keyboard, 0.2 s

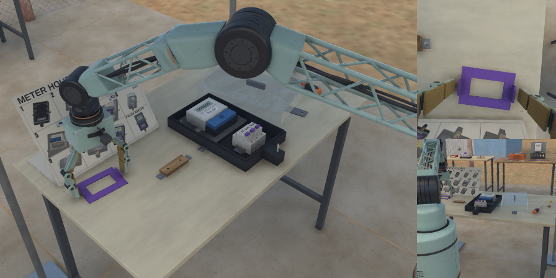R -331 947 982, 0 100 0, -76 0 -65, 156. Camera 966, 0 62 78, 100 0 0

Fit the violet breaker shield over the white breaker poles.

> x40
